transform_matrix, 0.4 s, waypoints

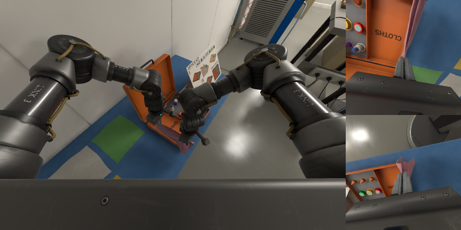R 370 -77 176, 1 -1 -100, -83 55 -2, 2. L 470 76 177, 1 -1 -100, -84 55 -1, 3. Base. Head 0 57. Camera 119 0 801, 54 0 -84, 0 -100 0
right matrix: -0.555 -0.832 0.011 0.370 -0.832 0.555 -0.015 -0.077 0.006 -0.018 -1.000 0.176; gripper: 0.002
left matrix: -0.549 -0.836 0.012 0.470 -0.836 0.549 -0.008 0.076 0.000 -0.015 -1.000 0.177; gripper: 0.003
base: 0.000 0.000 0.000
head: -0.002 1.000

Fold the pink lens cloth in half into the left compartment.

right matrix: -0.545 -0.838 -0.002 0.420 -0.838 0.545 -0.005 -0.077 0.005 -0.001 -1.000 0.176; gripper: 0.001
left matrix: -0.539 -0.842 0.001 0.520 -0.842 0.539 0.002 0.076 -0.002 0.000 -1.000 0.177; gripper: 0.001
head: -0.015 0.996
